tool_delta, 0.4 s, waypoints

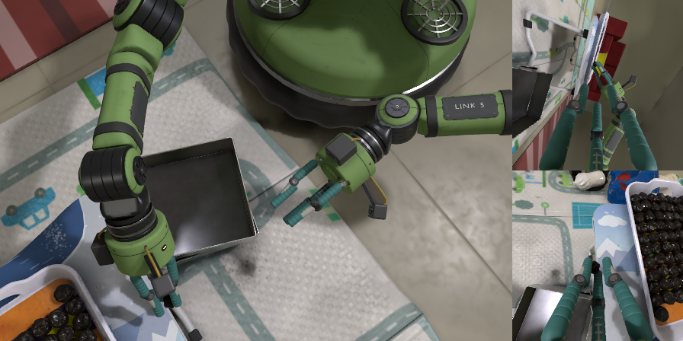R -133 690 7, 17 74 -65, -48 -51 -71, 19. L 53 669 138, -76 11 -64, 39 -71 -59, 33. Camera 1009, 1 96 29, 100 -1 0

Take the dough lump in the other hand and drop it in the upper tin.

R513461465512541541499 L476487513500476517500
